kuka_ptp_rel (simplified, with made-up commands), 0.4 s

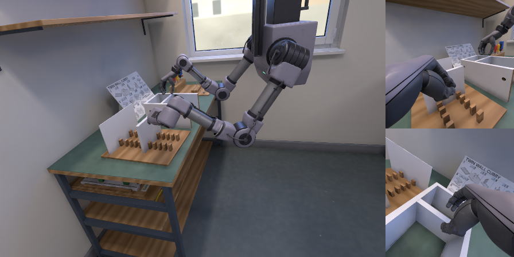R joints 32 8 107 12 -98 17, 598 -283 995, 7 21 -98, 99 -15 4, 39, tips 15 20 124, 23 74 125, 5 74 125, -13 74 121, -34 75 110. L joints 27 5 101 62 -82 -11, 584 98 978, -2 -66 -75, -76 50 -42, 0, tips 14 -38 123, 20 -48 125, 5 -50 124, -11 -51 122, -37 -88 109. Torso joints 417. Base. Camera 383 1040 1417, 5 -88 -47, -99 0 -11

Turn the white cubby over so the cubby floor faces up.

R: PTP_REL {A1 1.14, A2 -3.67, A3 -2.29, A4 -4.12, A5 0.44, A6 -0.74}
R: GRIP(39.3)
L: PTP_REL {A1 0.03, A2 0.07, A3 -0.02, A4 0.05, A5 0.00, A6 0.00}
